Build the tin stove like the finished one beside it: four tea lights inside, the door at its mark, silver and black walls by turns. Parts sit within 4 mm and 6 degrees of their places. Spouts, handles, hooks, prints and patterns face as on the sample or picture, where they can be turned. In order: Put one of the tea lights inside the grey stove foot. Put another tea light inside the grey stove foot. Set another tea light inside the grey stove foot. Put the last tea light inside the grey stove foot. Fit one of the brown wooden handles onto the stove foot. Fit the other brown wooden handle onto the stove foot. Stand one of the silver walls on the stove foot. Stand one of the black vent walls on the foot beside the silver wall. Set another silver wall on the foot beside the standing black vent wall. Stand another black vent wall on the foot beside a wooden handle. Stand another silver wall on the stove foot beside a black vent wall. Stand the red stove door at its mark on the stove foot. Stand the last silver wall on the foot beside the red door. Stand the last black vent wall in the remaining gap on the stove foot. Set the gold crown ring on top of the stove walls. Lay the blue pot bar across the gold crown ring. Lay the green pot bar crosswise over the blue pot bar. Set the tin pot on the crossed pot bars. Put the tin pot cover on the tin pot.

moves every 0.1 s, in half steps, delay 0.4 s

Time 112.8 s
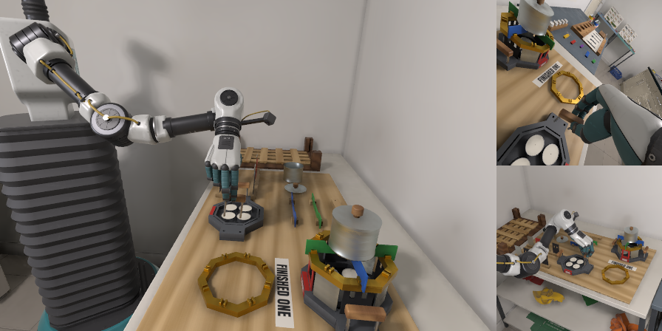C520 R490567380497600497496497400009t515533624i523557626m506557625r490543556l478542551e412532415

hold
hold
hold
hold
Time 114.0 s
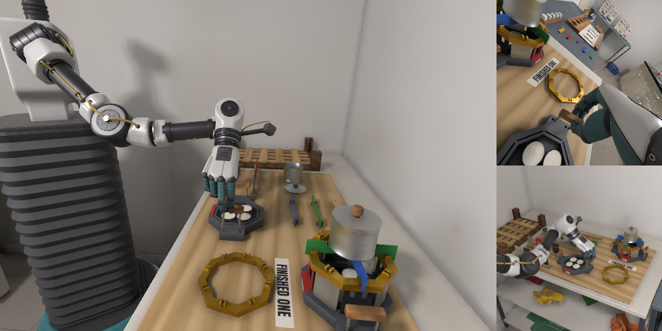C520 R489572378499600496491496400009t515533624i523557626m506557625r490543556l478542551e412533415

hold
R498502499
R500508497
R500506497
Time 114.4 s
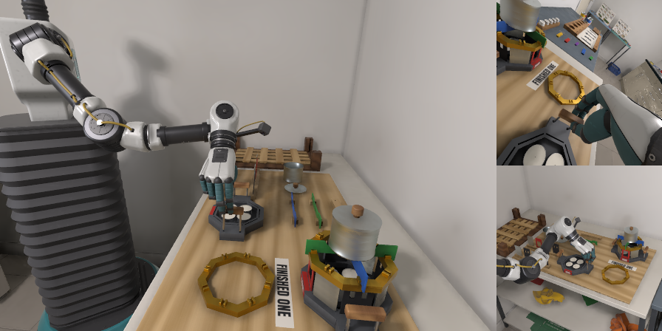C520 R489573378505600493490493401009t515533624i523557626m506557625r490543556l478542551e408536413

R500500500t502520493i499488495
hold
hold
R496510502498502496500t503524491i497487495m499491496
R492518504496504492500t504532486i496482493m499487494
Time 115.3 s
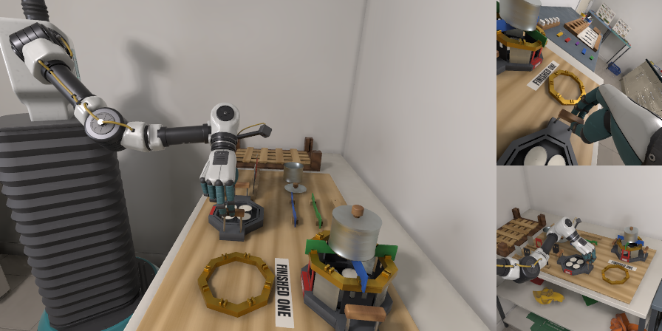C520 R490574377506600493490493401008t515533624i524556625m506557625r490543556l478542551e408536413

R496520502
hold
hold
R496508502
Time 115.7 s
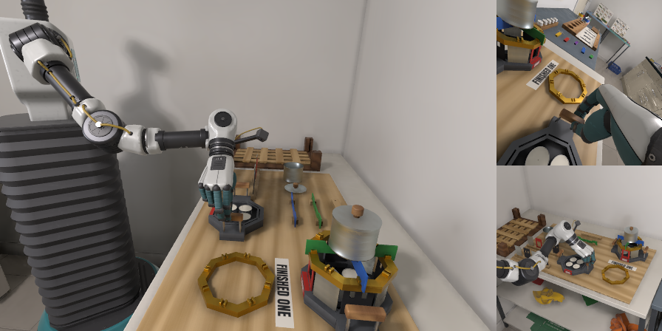C520 R489578377509599491488492401008t513534624i516557626m506557625r490543556l478542551e407537414

R496498502
R496498502
R496498502t505532485i503479491
hold
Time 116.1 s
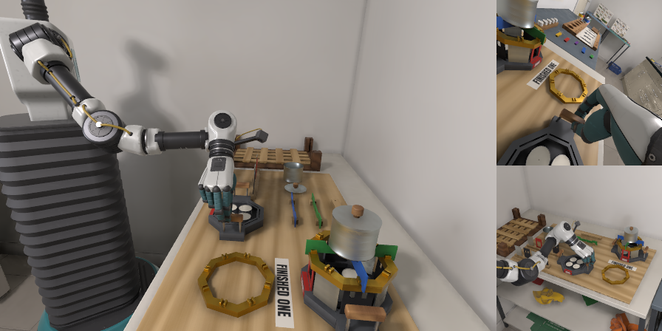C520 R489578377509599491488492401008t513534624i517557626m505557625r490543556l478542551e407537414

hold
hold
Rt501517494i500490496m500492496
R499498502t499500500i499500500m500499500
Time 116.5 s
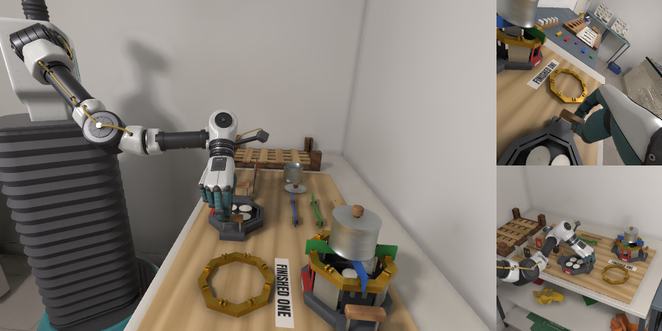C520 R489578377508599491488492401008t514534624i518557626m505557625r490543556l478542551e407537413

Rt500498500i499502500m500502500
Rt500496500i499504500m499504500
Rt500494500i499509500m500507500r500499502l500499501
Ri501508499m500506500r500500504l500499504
Rt501498500i502504499r500499504l500499503
Rr500497504l501499505
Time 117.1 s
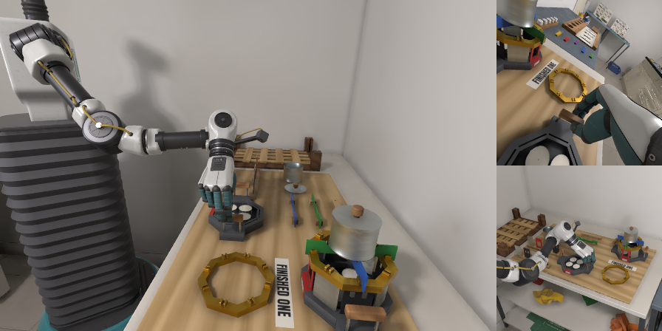C520 R489578377508599491488492401012t514532624i521559626m506559626r490543556l478542551e407537413

Rt501501500i502499500r500498504l500500503
Rr500498504l500500503
Rr500500502
Rr500500502
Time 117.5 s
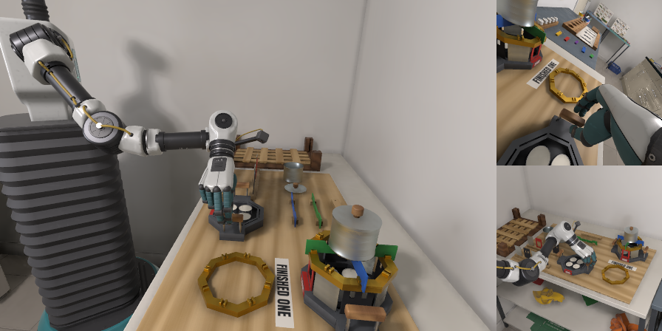C520 R489578378508599491488492401024t514527624i522566625m506565625r490542560l478540554e407538413

R497484500l501500501
R498464503r500500502
R497450510
R495450524500498500500l500499501
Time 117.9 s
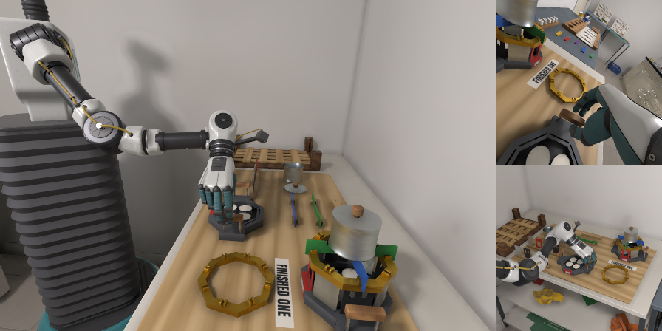C520 R489578378508599491488492401023t515528624i524565625m506566625r490540564l478540558e407538413

R494462538500490500500
R494478551499476502500
R494490568499464502500
R491496584498460503500
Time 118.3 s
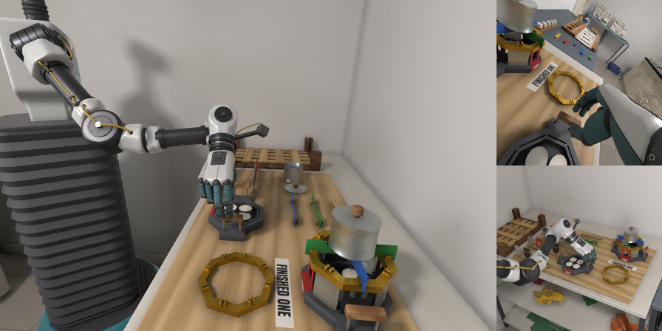C520 R489573378509599491488492401023t515528624i524565625m506566625r490540566l479540559e407537412

R492496597497458500500
R491496601497458500500
R491498601499458502500
R491498598498458503500
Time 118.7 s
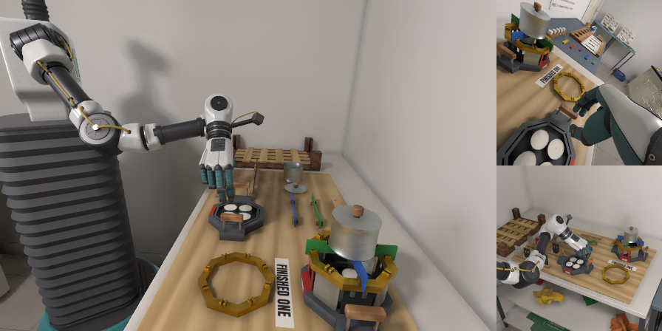C520 R488568387509599491501491400023t515528624i524565625m506566625r490540566l479539560e404539412

R492498600498458503500
R492498600499458502500
R492496600499458502500
R489498600499458502500
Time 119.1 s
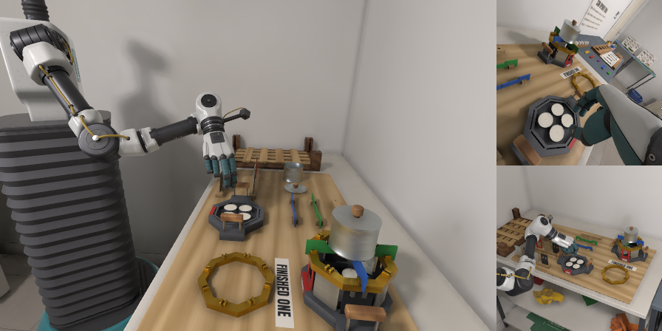C520 R487568406510599492529490405023t515528624i524565625m506566625r490540566l479539560e399547418

R491496598499458502500
R492498600499458502500
R493496598499458502500
R492498600499458502500
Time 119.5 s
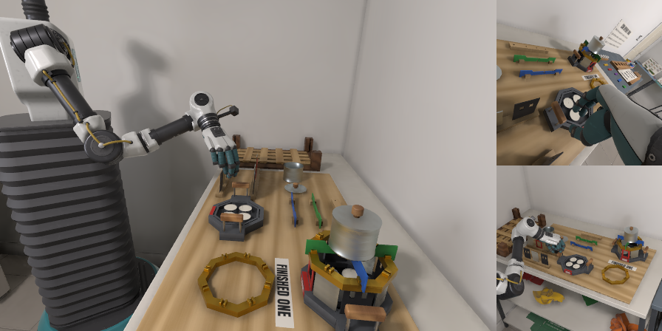C520 R486568425511599494555489417023t515528624i524565625m506566625r490540566l479539560e395553428

R492496600499458502500
R491498598499458502500
R492498600499458502500
R492498600499458502500
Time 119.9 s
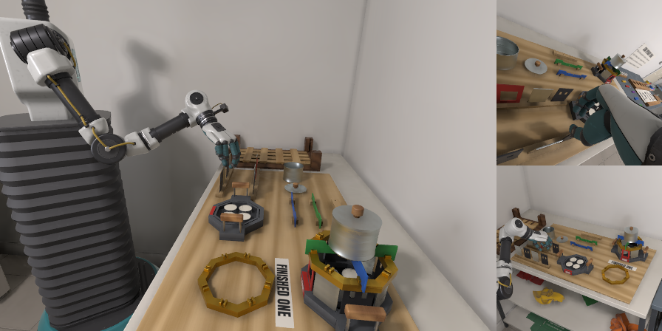C520 R485569444511599496576489436023t515528624i524565625m506566625r490540566l479539560e391556441

R491496598499458502500
R490496596499460502500
R491502581500466500500
R495512556500476500500
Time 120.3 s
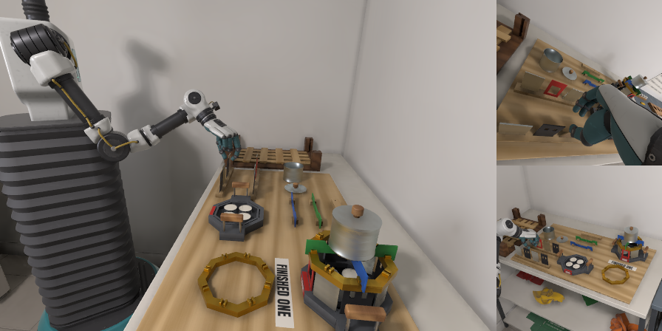C520 R484569466510599497592490463023t515528624i524565625m506566625r490540566l479539560e386557456

R496526532500486500500
R498536513
R496534505
R497518500
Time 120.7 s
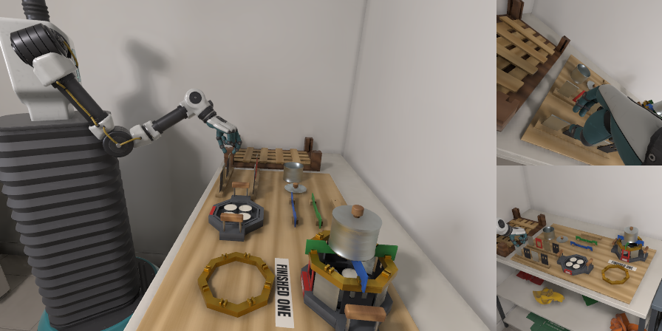C520 R482569483510600499599490487023t515528624i524565625m506566625r490540566l479539560e384556466

hold
hold
hold
Rt500504500i500496500m500495500
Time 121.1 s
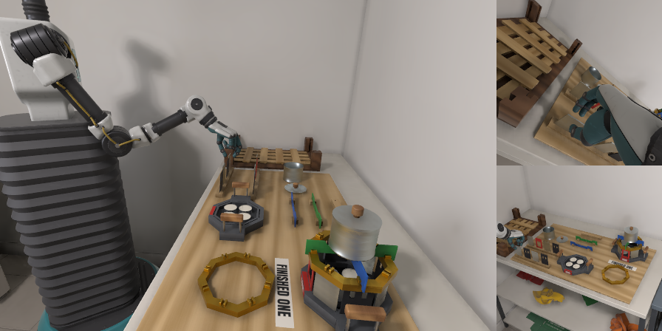C520 R482575486510600499599490491023t515528624i524565625m506566625r490540566l479539560e382557466

R496496502
Ri500495500m500495500
Rt500503500i500495500m500495500
Rt500503500i500495500m500495500
Ri500495500m500495500
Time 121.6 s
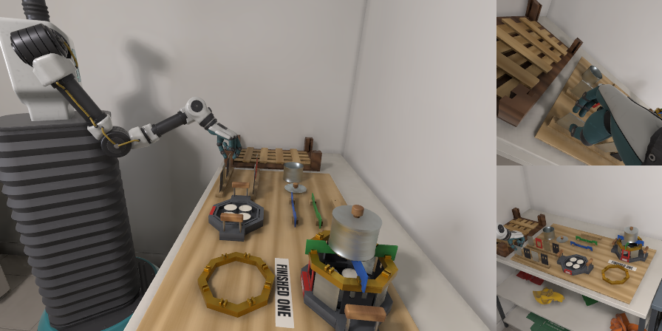C520 R482576486510600499599490491019t515530624i524563625m506563626r490540566l479539560e382557465

Rt500503501i500495500m500494500
Rt499503501i500495500m500495500
Rt499504500i500495500m500496500
Rt500506500
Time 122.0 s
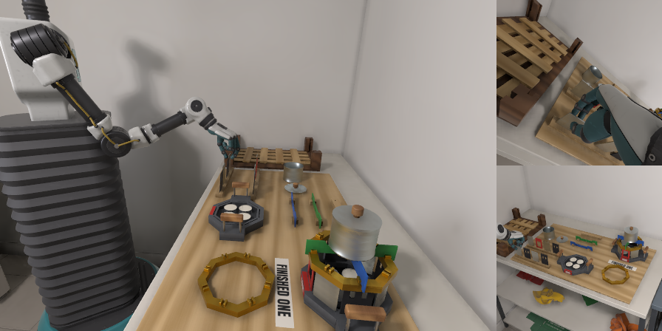C520 R482576486510600499599490491009t516534624i524557625m506557626r490540566l479539560e382557465

Rt500504499i500499499
R497498500t501509497i499496498m500496497r500501499l500500499
Rt502516494i497492497m500492495r500500497l501500497
Rt502520492i497490496m499490494
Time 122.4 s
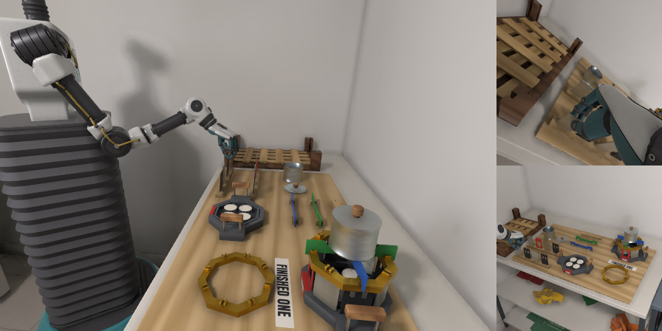C520 R482576486510600499599490491000t515537625i524552626m506552626r490540566l479539560e382557465

R497496500r500500497l501501497
Rt502520492i497490496m499490495r500500497l501500498
Ri497490496r500500497l500500498
Rr500500497l500500498
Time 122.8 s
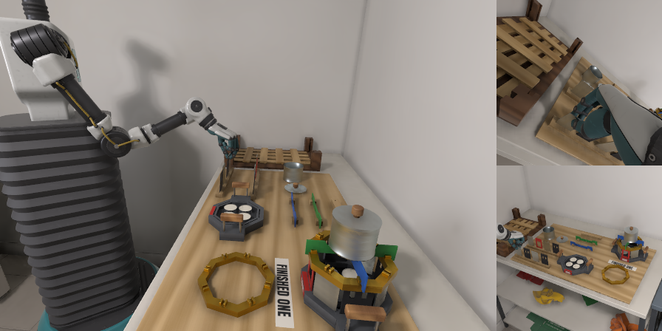C520 R482576486510600499599490491000t515539624i524551625m507551625r490540564l479539558e382557465

hold
Rr500501497l500501498
R497494500
R497490500
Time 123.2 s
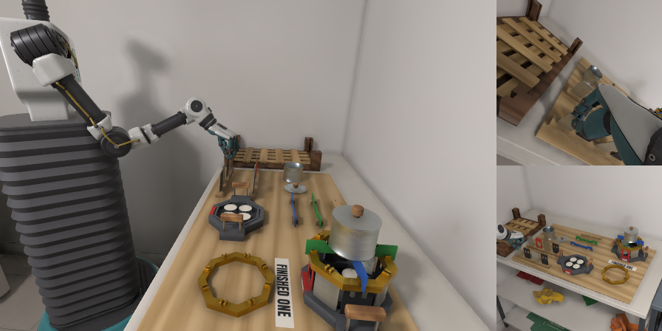C520 R482576486510600499599490491000t515539624i523551625m508551625r491540560l479540554e382558465

R499484502r499501498l500501498
R499478502
R496464502
R496442502i498491496m498490494r500502499
R498416499
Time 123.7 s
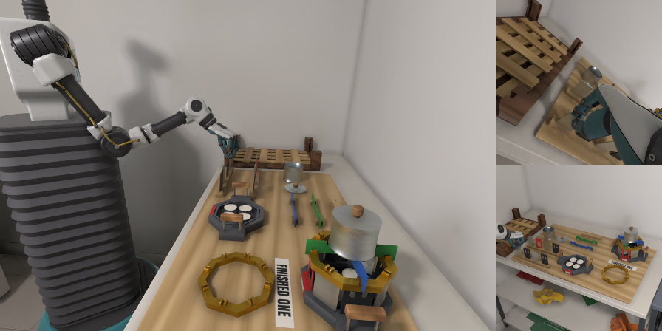C520 R482575486510600499599490491000t515539624i523551625m508551625r491541558l479541552e382557465

R500396493
R503400472500504500500
R509422449499512502500
R516454419499520502500
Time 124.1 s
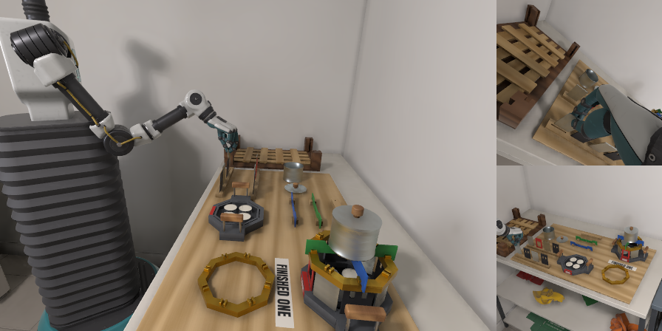C520 R482567486510600499599490491000t515539624i523551625m509550625r490542556l478541551e384556467

R521482400497524500500
R522500389497526500500
R523508387497528500500
R523508387499528502500
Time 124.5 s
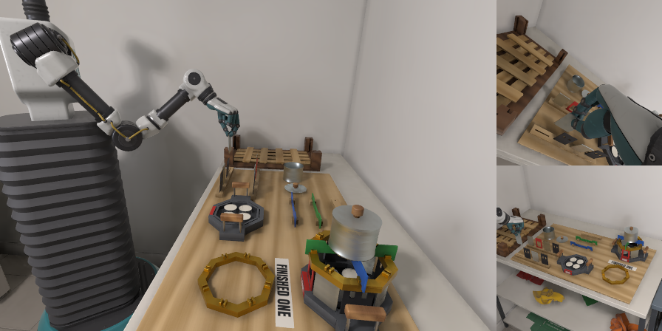C520 R484551479509600499599490486000t515539624i524551625m509550625r490543556l478541551e392552466

R523508387497528500500t503520492i498492497m497489494
R523508387497528500500
R523508387497528500500
R524506385497526500500
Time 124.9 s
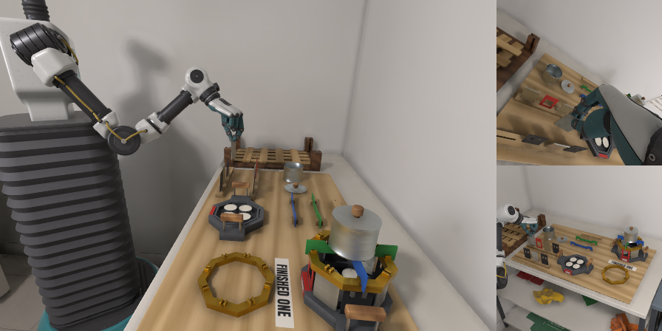C520 R489552457508600496595491469000t515539624i524551625m509550625r490543556l478541551e398552450

R523506387497526500500
R523508387497526500500
R523508387498528499500
R524508385498528499500
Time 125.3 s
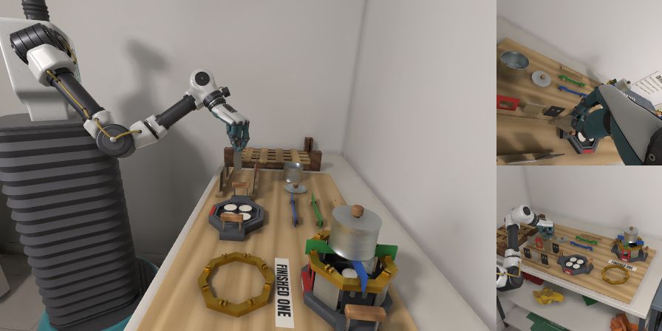C520 R494554435506600493587491452000t516539624i524551625m509550625r490543556l478541551e402548432

R523506387497528500500
R521506403497524500500
R515510424497522500500
R510520447498516499500
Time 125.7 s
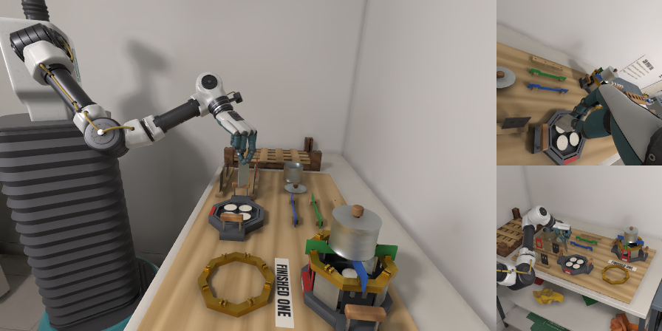C520 R499556412505600491577491437000t516539624i524551625m508550625r490543556l478541551e404542417

R505530464
R503540477
R500544487500500500500
R498534496
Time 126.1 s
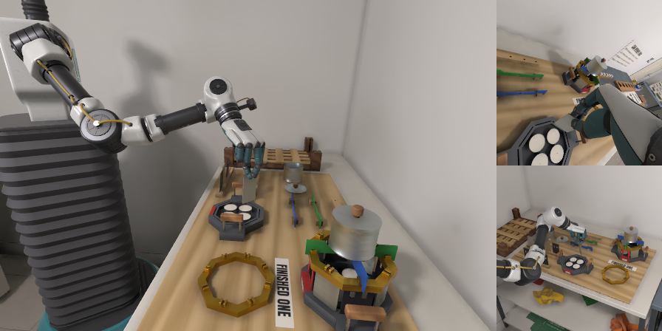C520 R503559394502599490566491426000t516539624i524551625m508550625r490543556l478541551e407536411

R497518500
hold
hold
hold
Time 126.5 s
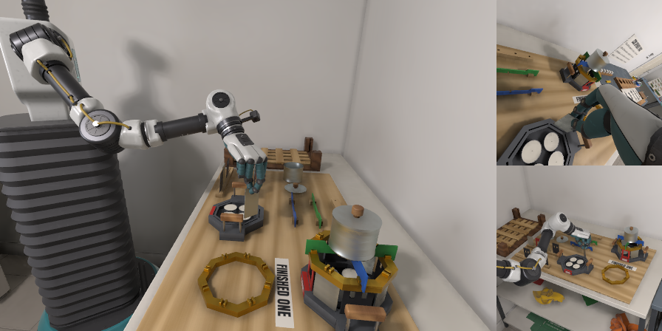C520 R504567390502599490565491424000t516539624i524551625m508550625r490543556l478541551e406536411

R500496500502500501500
R501496498504498501500
R501496498t503520492i498493497m497488494
hold
Rm499491495
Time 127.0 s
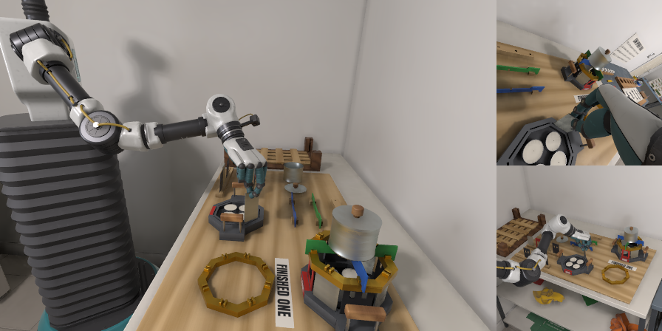C520 R504569389502599490565491424000t516539624i524551625m508550625r490543556l478541551e406537412

Ri498491496m504499499
hold
R497496500500496500500t501520492m501493497
R497496500500492500500t501518492i497492497m499489494
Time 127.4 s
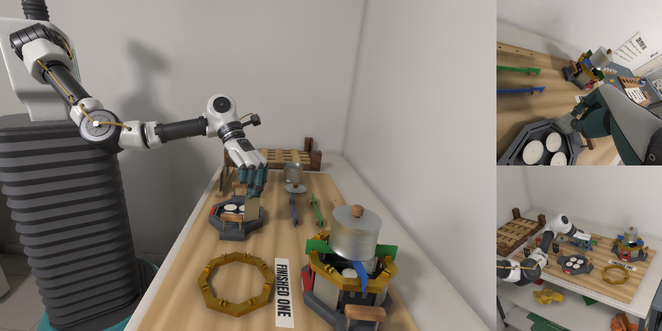C520 R504569389502600492566492425000t516539625i524552626m502548624r490543556l478541551e406536411

R497496500500486500500
R499496502501480498500
R497496500501478498500
R497496500501482498500t500519493i497490496m500492496
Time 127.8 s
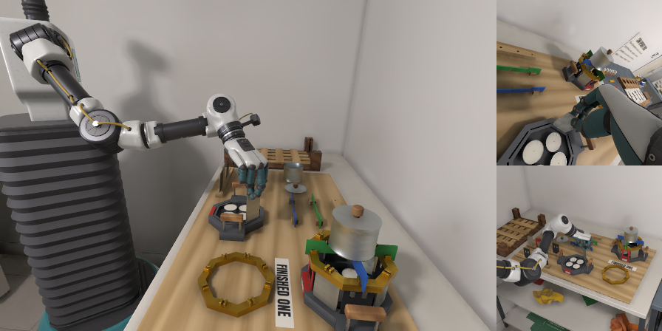C520 R504569389502600492567492426000t517540624i525552626m506551626r490543556l478541551e406536411

R496498502501488498500
hold
hold
hold
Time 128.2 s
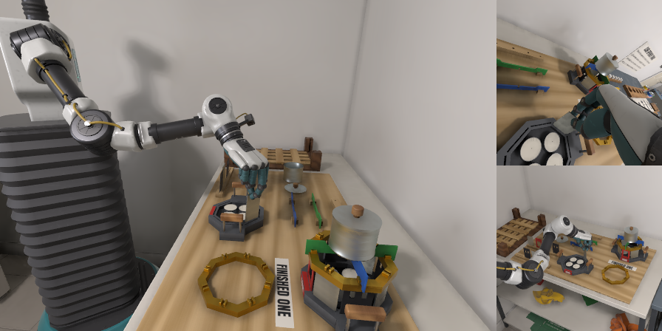C520 R504569389504600492576492436000t517540624i525552626m505550625r490543556l478541551e403536405

R497494500497504500500
R496492502496510499500
R496492502494514498500
R496494502494512498500t499518492m499491495
R496496502496508499500
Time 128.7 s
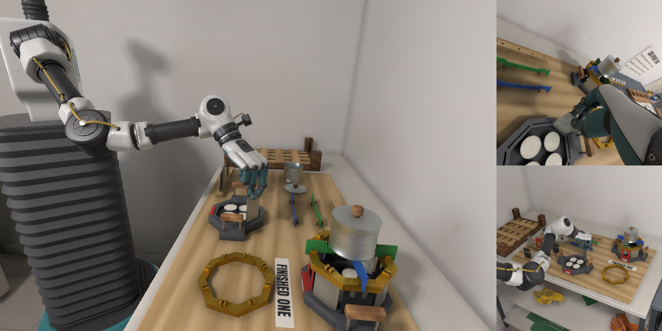C520 R504569389504600493578492438000t517540624i525552626m506551625r490543556l478541551e402536404

hold
hold
R500500500
R501506498
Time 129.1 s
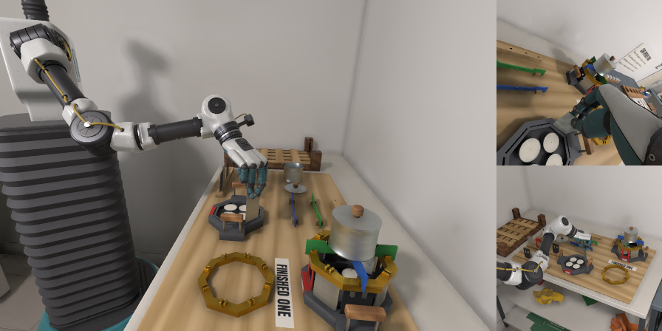C520 R504569389504599489573489432000t516540624i525552626m506551625r490543556l478541551e403537407

hold
R499500502
hold
hold
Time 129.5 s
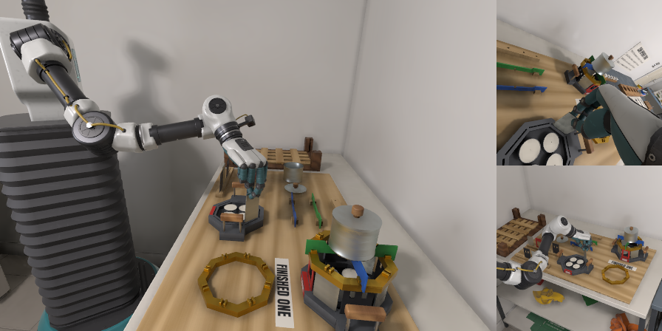C520 R504569389504599488572489431000t516540624i525552626m504550625r490543556l478541551e404537408

hold
R496494502t498518493m501492496
R495490504501502498500
R495490504
R496490502
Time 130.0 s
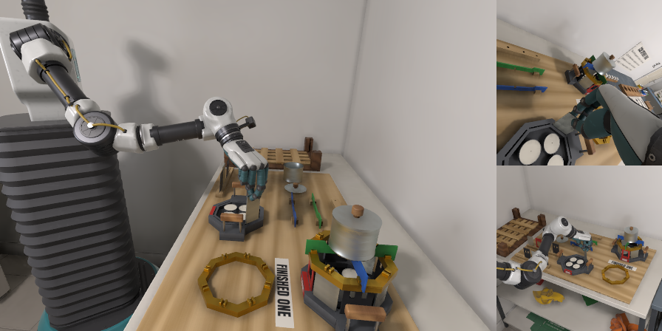C520 R505570389504599488572489431000t516540624i525552626m504550625r490543556l478541551e404537409

hold
hold
hold
R497496500497502500500
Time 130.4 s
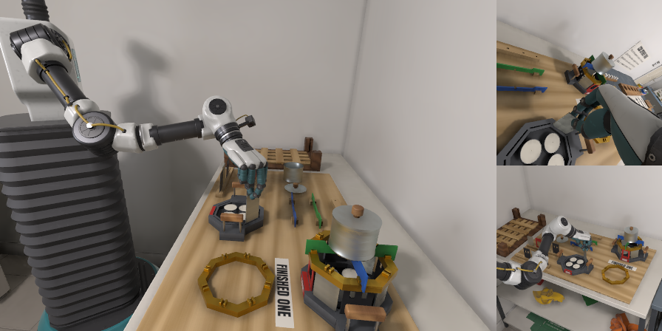C520 R504569389505599489571489431000t515539624i524551626m506551625r490543556l478541551e404537408

R498498503496506499500
R498498503496508499500
R498498503496508499500
hold
hold
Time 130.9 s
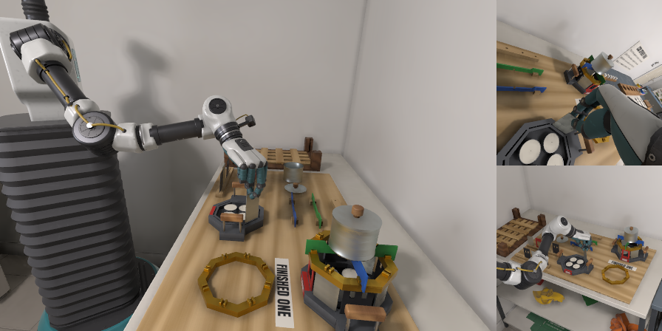C520 R504569389505599488571488430000t515539624i524551625m506551625r490543556l478541551e404537408

hold
hold
R495500504
R494506508
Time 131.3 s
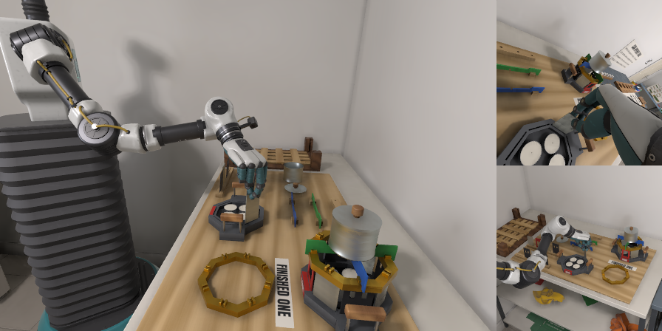C520 R504569389504599485567486427000t515539624i524551625m506551625r490543556l478541551e405538411

hold
Rm499491495
R496502502
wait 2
R500496500
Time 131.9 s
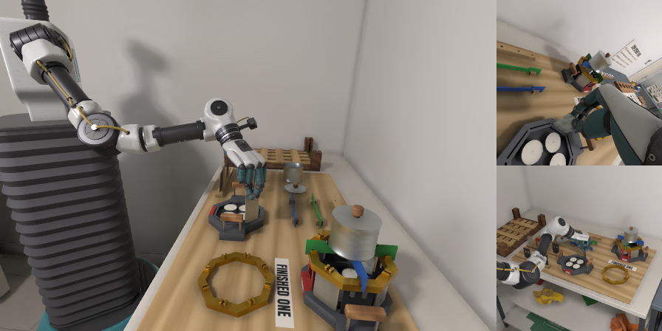C520 R504570390505599485567486428000t515539624i524551625m506551625r490543556l478541551e404539411

R501492498502502501500
R501492498
R498492499
hold
hold
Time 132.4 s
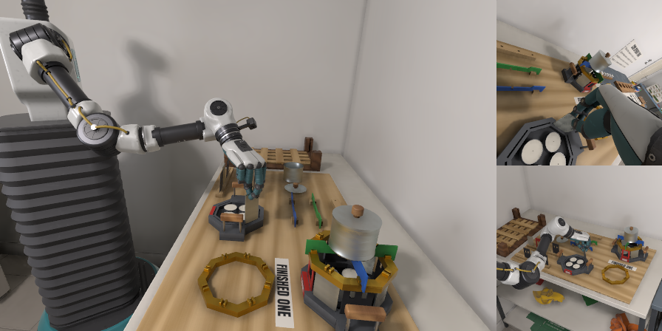C520 R504570390505599485567486428000t515539624i524551625m506551625r490543556l478541551e404539411

hold
R499500502
R500504503
R500504503
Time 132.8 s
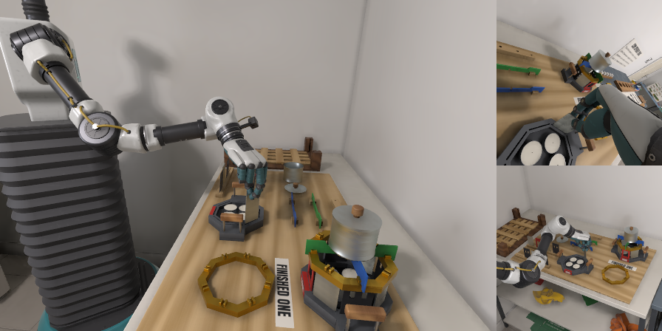C520 R504569389504599486567487427000t515539624i524551625m506551625r490543556l478541551e405538411

hold
hold
hold
R494504498502500497500
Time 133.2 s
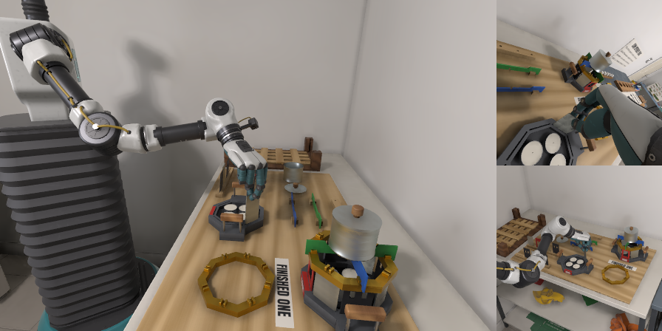C520 R504570389504599486567487427000t515539624i524551625m506551625r490543556l478541551e405538412

R492510497506500495500
R492514494508500493500
R492510494508500493500
hold
R496500499
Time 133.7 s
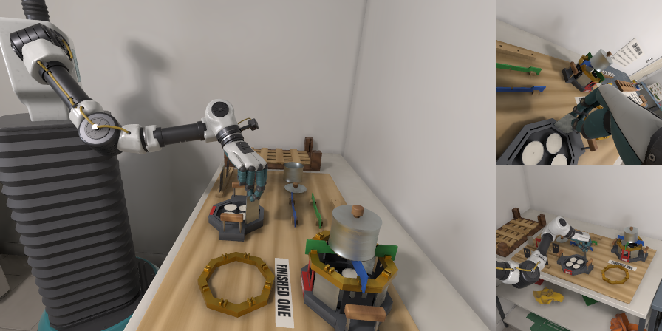C520 R504571389505599487567487427000t515539624i524551625m506551625r490543556l478541551e405538412

R498496503
hold
hold
Rt500509497i499496499m499495498
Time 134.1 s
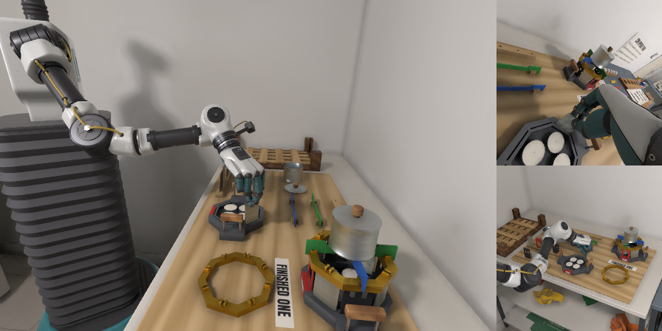C520 R503574388508599491566488426000t515539624i524551625m506551625r490543556l478541551e402539408

Rt500499500i500499500m500499500
Rt500498500i500502500m500502500
Rt500496500i501507501m500504500
Rt499491499i500512499m500514500r500499502l500499501
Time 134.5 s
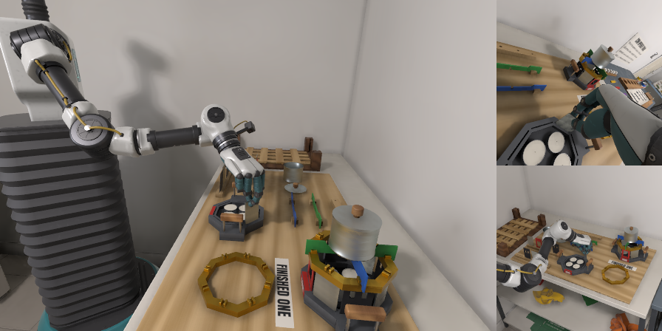C520 R503574388508599491566488426000t515539624i524551625m506551625r490543556l478541551e402539408

Rt500490499i500515500m500514499r500497503l500498505
Rt500494500i499508499m500509499r500498506
Rm500503500r500499504
Rl501500502
